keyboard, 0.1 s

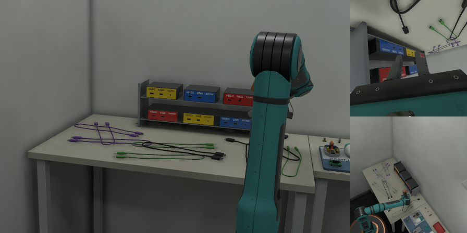R 326 425 1744, -61 64 47, -61 1 -79, 30. Camera 565, 1 25 97, 100 -4 0

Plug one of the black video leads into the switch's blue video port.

> f1 w1
